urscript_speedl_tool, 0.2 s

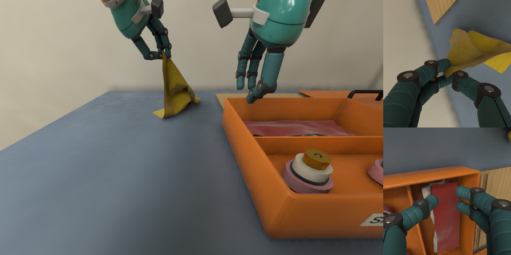R 111 71 273, 1 92 38, 0 -38 92, 23, tips 0 -21 145, 12 19 146, -12 19 146. L -80 19 442, 38 67 64, -36 74 -57, 0, tips 0 4 145, 12 -3 148, -12 0 146. Base. Head 0 30. Camera 202, 0 50 87, 100 0 0

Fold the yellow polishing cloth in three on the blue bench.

speedl(in_tool([0.000, 0.000, 0.000, 0.00, 0.00, 0.00]), a=5) # right
rq_move(209) # right
set_thumb([0.000, 0.000, 0.000]) # right
set_index([0.000, 0.000, 0.000]) # right
set_middle([0.000, 0.000, 0.000]) # right
speedl(in_tool([-0.007, 0.006, -0.017, 0.09, -0.23, -0.21]), a=5) # left
rq_move(255) # left
set_thumb([0.000, 0.000, 0.000]) # left
set_index([0.000, 0.000, 0.000]) # left
set_middle([0.000, 0.000, 0.000]) # left
set_base([0.000, 0.000, 0.00])
set_head([0.00, 0.00])
